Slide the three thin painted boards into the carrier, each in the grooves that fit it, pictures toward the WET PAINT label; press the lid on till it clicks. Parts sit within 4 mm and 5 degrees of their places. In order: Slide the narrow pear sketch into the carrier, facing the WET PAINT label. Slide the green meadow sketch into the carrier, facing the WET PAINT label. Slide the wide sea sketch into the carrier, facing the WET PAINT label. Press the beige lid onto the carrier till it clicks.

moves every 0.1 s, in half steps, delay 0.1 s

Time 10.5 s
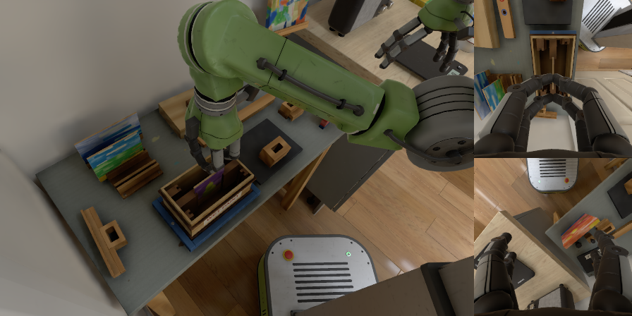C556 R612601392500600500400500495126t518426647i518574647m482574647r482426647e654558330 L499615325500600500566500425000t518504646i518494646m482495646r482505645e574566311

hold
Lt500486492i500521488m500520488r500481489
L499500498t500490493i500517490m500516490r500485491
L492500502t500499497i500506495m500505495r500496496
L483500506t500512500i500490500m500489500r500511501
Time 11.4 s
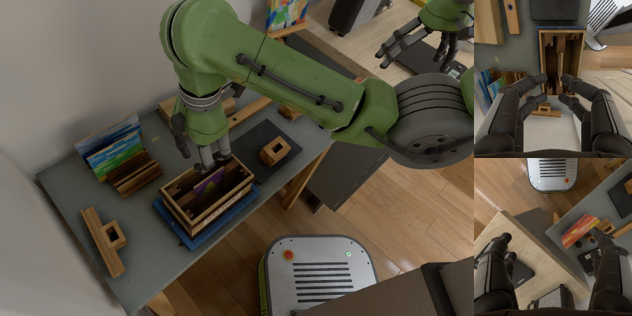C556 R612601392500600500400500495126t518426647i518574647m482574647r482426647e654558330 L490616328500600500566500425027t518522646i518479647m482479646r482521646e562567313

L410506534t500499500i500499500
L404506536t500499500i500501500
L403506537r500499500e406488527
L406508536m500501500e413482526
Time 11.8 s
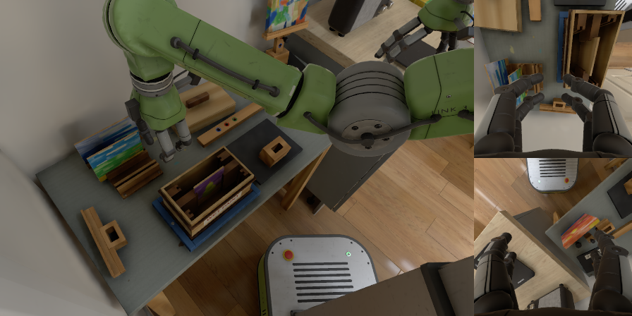C556 R612601392500600500400500495126t518426647i518574647m482574647r482426647e654558330 L473618335501600499567499426029t518522646i518477647m482478646r482523646e547567317

L418512532t500499500
L431516526502498504500
L446518521
L462520513
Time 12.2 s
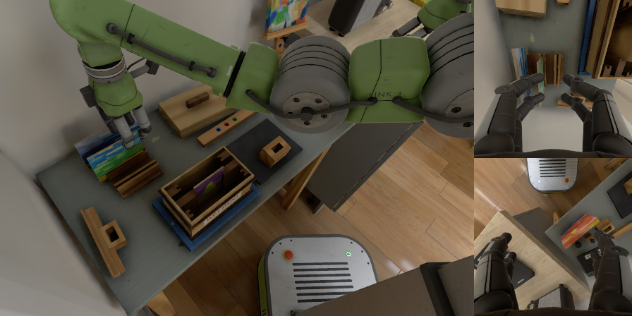C556 R612601392500600500400500495126t518426647i518574647m482574647r482426647e654558330 L453621342501600499568499426027t518521646i518478647m482478646r482522646e526564323

L479520508
L492516502
L500510500
L501504497
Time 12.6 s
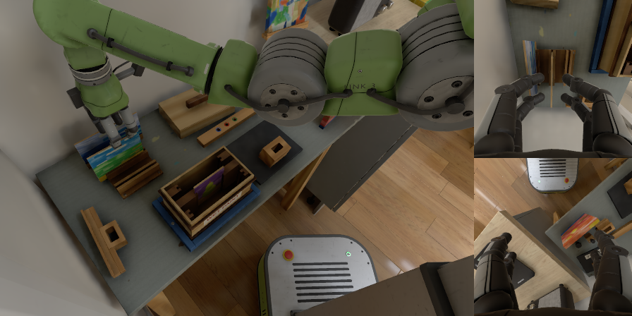C556 R612601392500600500400500495126t518426647i518574647m482574647r482426647e655558330 L449625344500600500568500426027t518521646i518478647m482478646r482522646e523564324

hold
hold
hold
L500508500t500496500i500505499m500504500r500497500
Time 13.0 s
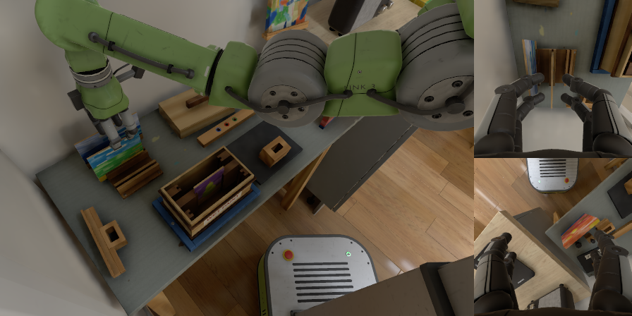C556 R612601392500600500400500495126t518426647i518574647m482574647r482426647e654558330 L449626344500600500568500426027t518521646i518478647m482478646r482522646e523564324

L500520500r500496500
L500530500t500496500i500505500m500504500r500496500
L500532500500500500500t500496500i500504500m500504500r500496500
L502526499t500496500i500504500m500504500r500496500
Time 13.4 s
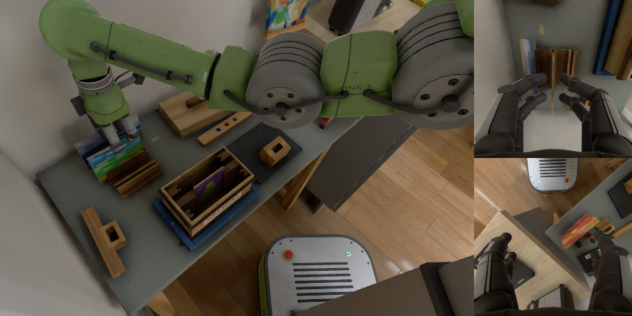C556 R612601392500600500400500495126t518426647i518574647m482574647r482426647e654558330 L448631344500600500568500426018t518517646i518483646m482482646r482518646e523565324

L503518496t500496500i500505500m500504500r500496500
L503508496t500496500i500504500m500504500r500496500
Lt500496500i500504500m500504500r500496500
Lt500496500i500505500m500504500r500496500
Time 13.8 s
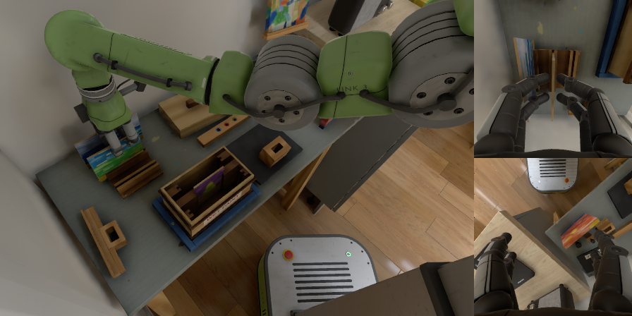C556 R612601392500600500400500495126t518426647i518574647m482574647r482426647e654558330 L448635344500600500568500426007t518511646i518488646m482488646r482513646e523567324

Lt500496500i500505500m500504500r500496500
L502498499t500496500i500505500m500505500r500496500
L502496499t500501500i500500499m500505500r500496500
L502488499i500500499m500501500r500496500
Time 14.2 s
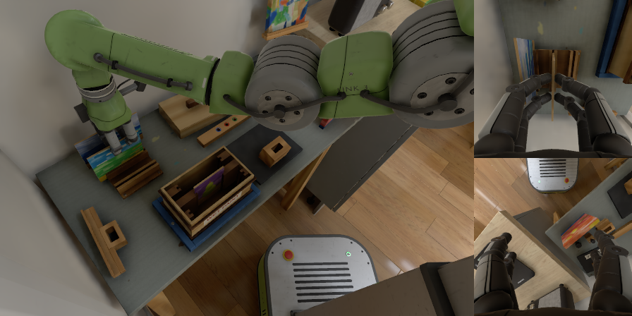C556 R612601392500600500400500495126t518426647i518574647m482574647r482426647e654558330 L448635344500600500568500426001t518509647i518491647m482491647r482509647e523567324

L502476499t500494498i500509497m500507497r500493497
L502460499t500486494i500519492m500517491r500483491
L504442498t500481491i500527486m500526485r500475486
L505424497i500526485r500476486
